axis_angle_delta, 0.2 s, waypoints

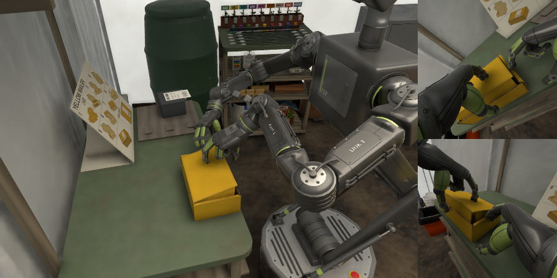R 467 -106 844, -2 62 -78, 83 44 33, 68, tips 15 5 125, 24 88 125, 6 89 125, -10 40 66, -21 39 60. L 459 3 877, 13 -1 -99, -99 3 -13, 76, tips 15 -4 124, 23 -95 125, 6 -96 125, -10 -40 65, -22 -39 59. Base. Camera 639 728 1504, -15 -79 -59, -98 22 -3

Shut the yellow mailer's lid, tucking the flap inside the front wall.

right position: -0.5 0.1 0.0; rotation: -0.65 0.75 0.13 2.6; gripper: 5.3; thumb: -0.1 -0.1 0.0; index: -0.5 -1.5 -0.1; middle: 0.0 0.0 0.0; ring: 0.0 0.0 0.0; little: 0.0 0.0 -0.1
left position: -0.4 0.1 -0.6; rotation: 0.03 1.00 0.00 14.5; gripper: 6.9; thumb: 0.0 0.1 0.0; index: 0.1 0.5 0.1; middle: 0.0 0.9 0.1; ring: 0.0 0.0 0.1; little: 0.0 0.0 0.0
base: 0.0 -0.1 0.0
